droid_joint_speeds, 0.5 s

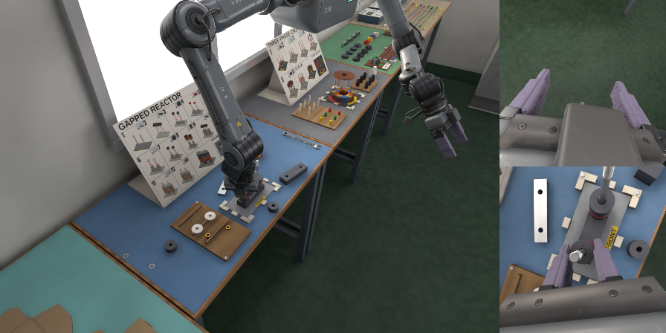R joints 9 90 -64 95 -52 19 143, 139 -508 67, -29 38 -88, 79 61 0, 33. L joints 34 15 -68 94 19 -75 51, 563 0 175, 71 0 -71, 0 -100 0, 94. Torso joints 545. Base. Camera 647 -1016 799, -52 54 -66, 73 68 -1

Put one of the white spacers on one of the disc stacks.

[0.00, 0.08, 0.01, 0.08, 0.00, 0.02, 0.03, 0.49, 0.00, 0.00, 0.00, 0.00, 0.00, 0.00, 0.00, 0.00, 0.000, 0.000, 0.000, 0.000]
